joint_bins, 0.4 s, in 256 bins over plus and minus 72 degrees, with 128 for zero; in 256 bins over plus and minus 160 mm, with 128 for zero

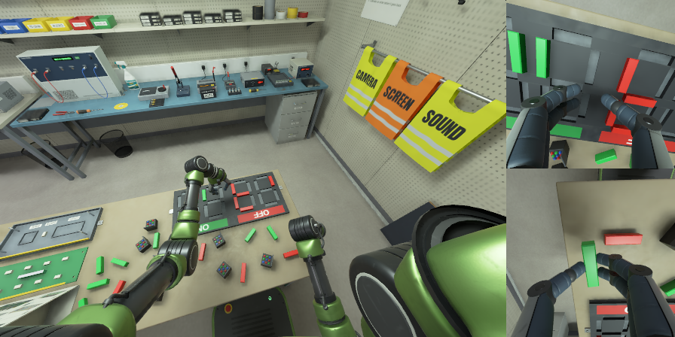R joints -2 -28 135 -40 -98 -104, 299 -284 861, 5 0 -100, -13 99 -1, 13, tips 0 -15 145, 12 15 146, -12 16 146. L joints -9 26 77 37 -88 113, 628 62 866, 0 0 -100, 17 -98 0, 30, tips 0 24 145, 12 -23 146, -12 -23 146. Torso joints 624. Base. Camera 108 -15 1626, 64 -12 -76, -19 -98 0

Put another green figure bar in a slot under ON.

104 127 133 135 115 198 1 128 128 128 128 128 128 128 128 128 140 114 148 128 124 133 60 128 128 128 128 128 128 128 128 128 128 128 128 128
